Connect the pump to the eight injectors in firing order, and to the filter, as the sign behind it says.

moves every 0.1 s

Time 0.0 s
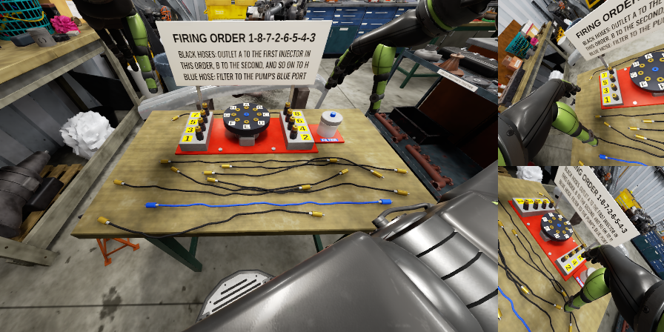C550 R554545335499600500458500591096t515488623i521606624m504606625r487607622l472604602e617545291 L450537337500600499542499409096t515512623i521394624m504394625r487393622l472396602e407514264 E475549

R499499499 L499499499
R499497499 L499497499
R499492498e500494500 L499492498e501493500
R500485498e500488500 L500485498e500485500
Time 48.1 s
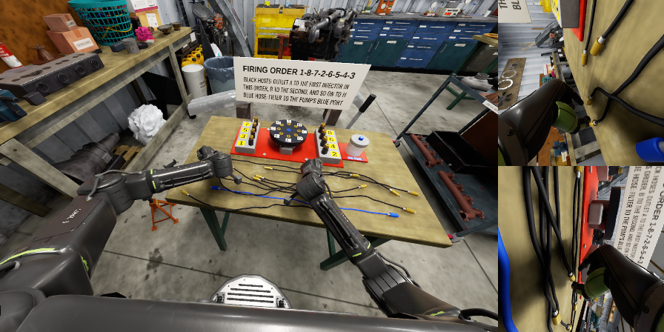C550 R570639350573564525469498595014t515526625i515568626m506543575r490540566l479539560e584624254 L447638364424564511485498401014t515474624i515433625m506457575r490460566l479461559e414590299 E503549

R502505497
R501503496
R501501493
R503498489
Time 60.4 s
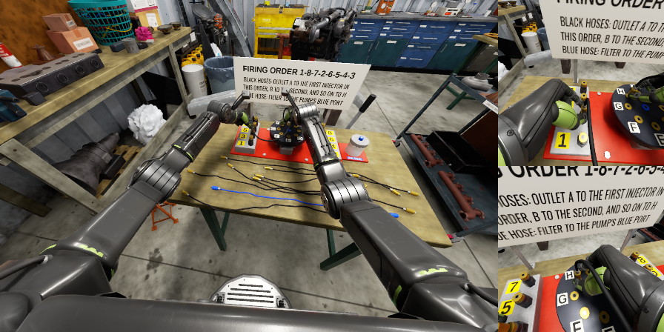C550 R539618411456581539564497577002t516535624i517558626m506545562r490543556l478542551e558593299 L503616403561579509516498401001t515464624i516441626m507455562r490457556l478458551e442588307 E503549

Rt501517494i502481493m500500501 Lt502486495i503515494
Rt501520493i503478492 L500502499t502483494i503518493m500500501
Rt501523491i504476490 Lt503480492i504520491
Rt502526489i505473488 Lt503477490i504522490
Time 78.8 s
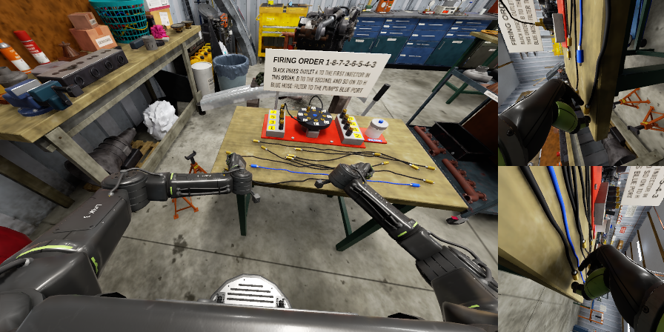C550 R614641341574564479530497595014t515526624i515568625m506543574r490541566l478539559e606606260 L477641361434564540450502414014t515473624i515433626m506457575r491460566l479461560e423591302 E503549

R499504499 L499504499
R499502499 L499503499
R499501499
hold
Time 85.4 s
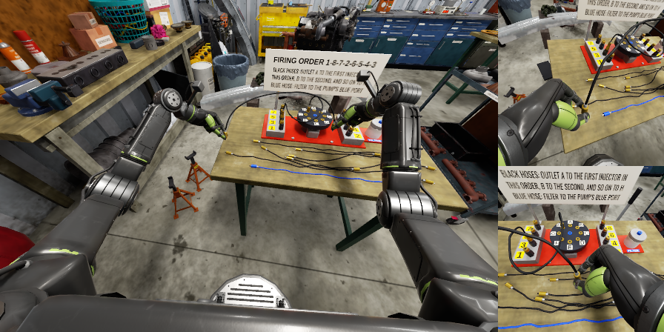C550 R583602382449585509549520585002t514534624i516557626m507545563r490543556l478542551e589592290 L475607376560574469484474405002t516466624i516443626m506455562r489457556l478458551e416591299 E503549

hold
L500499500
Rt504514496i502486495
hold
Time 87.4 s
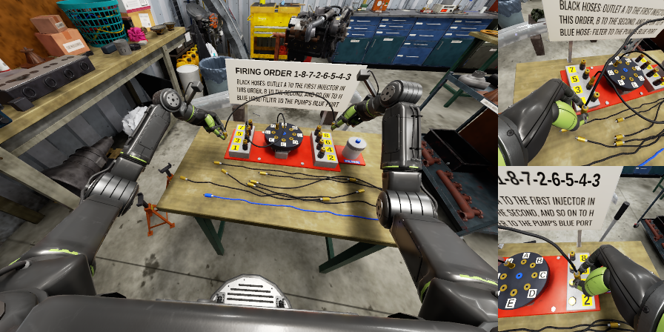C551 R582602382449585509549520585002t515534624i516557626m507545563r490543556l478542551e587592288 L475607375560574469484474405002t514466624i516443626m506455562r489457556l478458551e414591297 E503549

hold
hold
hold
hold
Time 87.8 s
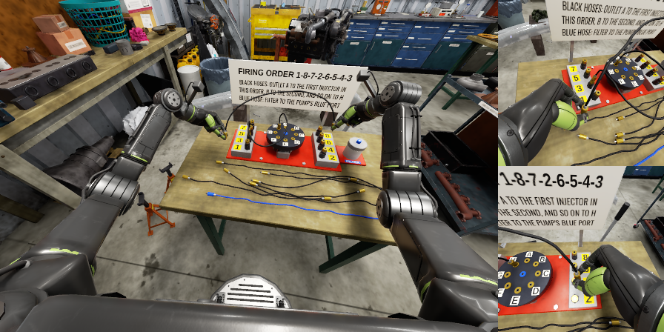C550 R583602383449586509549520585002t515534624i516557626m507545563r490543556l478542551e589592290 L476607376561574470483474405002t514466624i516443626m506455562r489457556l478458551e417591300 E503549

Lt502487496
hold
hold
hold
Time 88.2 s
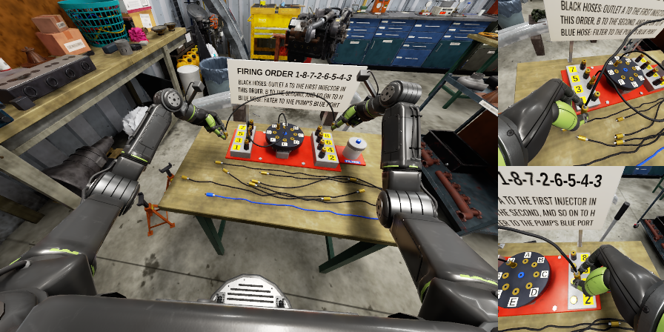C550 R583602383449586509549520585002t515534624i516557626m507545563r490543556l478542551e589592290 L476607376560574469484474405002t514466624i516443626m506455562r489457556l478458551e417591299 E503549

hold
hold
hold
hold
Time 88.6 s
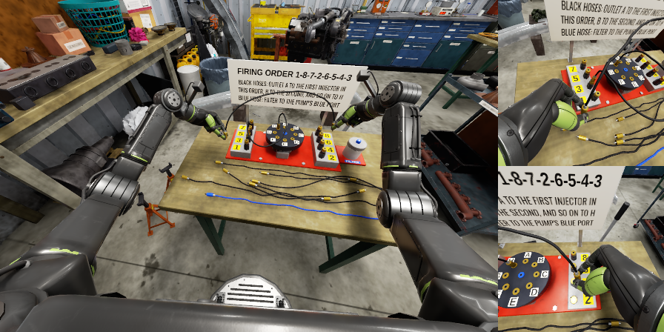C550 R583602383449586509549520585002t515534624i516557626m507545563r490543556l478542551e589592290 L476607376560574469484474405002t514466624i516443626m506455562r489457556l478458551e417591299 E503549

R491495508501500503500 L501496501501499497500
R480492518502501505500 L502493504503498495500
R470491526502501503500 L504492507502498495500
R464492530502500500500 L507492508
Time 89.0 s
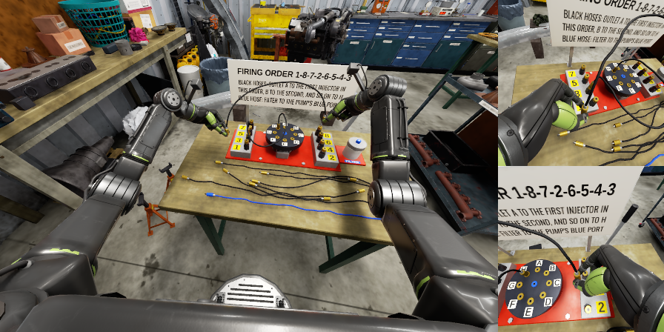C550 R575600390445583511548521585002t515534624i516557626m507545563r490543556l478542551e583588295 L477605378565571472484477404002t514466624i516443626m506455562r489457556l478458551e418591300 E503549

R458495528503500499500t501515494i503484494 L514494509500500497500
R454499524503500499500t501518493i503482493 L521497509500500497500
R454505522503500499500t502521492i504479491 L524502508500499496500
R456510521504500499500t502518494i503482493 L525506508501499496500
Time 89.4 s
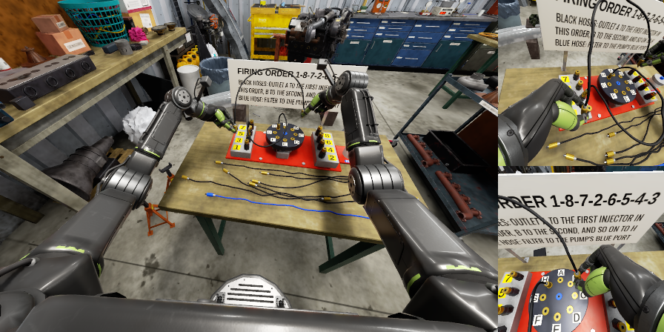C550 R553601403446583514548516586002t514534624i516557626m507545563r490543556l478542551e571582301 L487605383569567473484478404002t514466624i516443626m506455562r489457556l478458551e424589303 E503549

R462518517505500499500t502515495i503484494 L526511506503499497500
R471523511506500500500t502518494i503482493 L524514504505499499500
R484520504507500502500t503521492i504479491 L516512501507500502500
R494512500508501503500t503519493i504480492 L509507498508500503500
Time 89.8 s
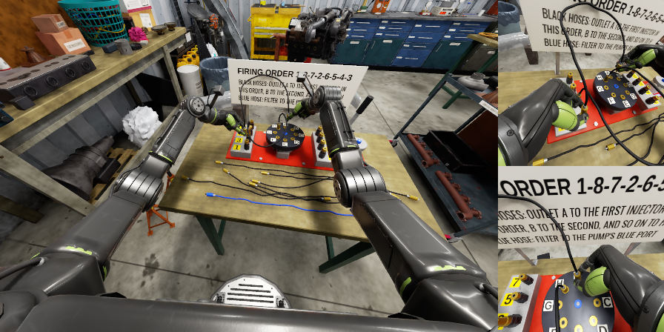C550 R543610407446581521547509588002t514534624i516557626m507545563r490543556l478542551e564585301 L495611385569569478484485402002t514466624i516443626m506455562r489457556l478458551e430592302 E503549

R499507498508501504500t502513496i502486495 L505503497508500504500
R499507498507500503500i501486495 L503503498507500503500
R499507498505500503500t503512496 L502503499505500502500
R499507498504500502500t504513496 L501503499503500502500
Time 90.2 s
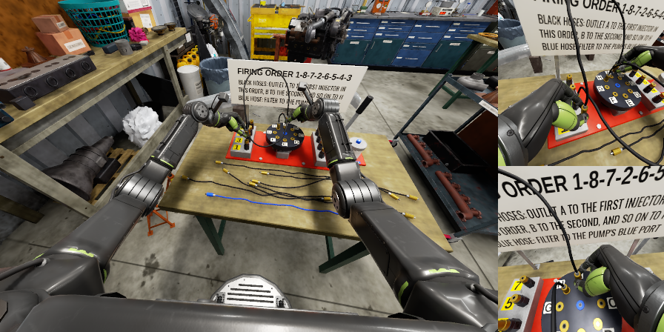C550 R542613408442576529548503588002t513534624i516557626m507545563r490543556l478542551e564592298 L496613385566574484484493402002t514466624i516443626m506455562r489457556l478458551e430595301 E503549

hold
L500500498
hold
hold
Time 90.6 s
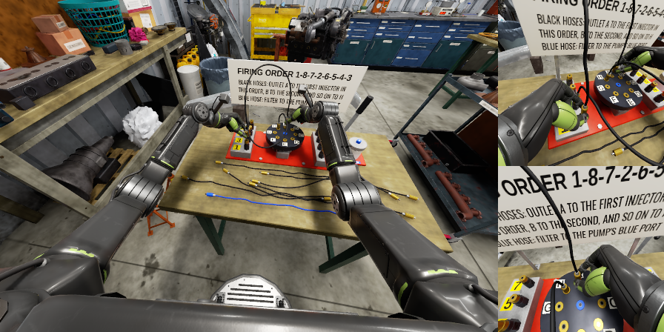C550 R542614408442576530548502588002t514534624i516557626m507545563r490543556l478542551e564594297 L496613385565574485484494401002t514466624i516443626m506455562r489457556l478458551e430595301 E503549

hold
hold
hold
hold
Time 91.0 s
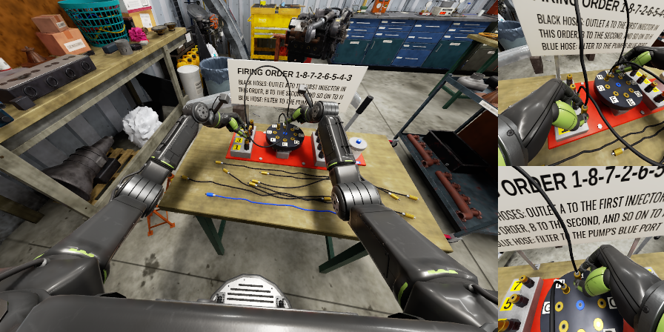C550 R542614408442576529548502588002t514534624i516557626m507545563r490543556l478542551e564594297 L496613385565574485484494401002t514466624i516443626m506455562r489457556l478458551e430595301 E503549

hold
hold
Lt503487496
hold
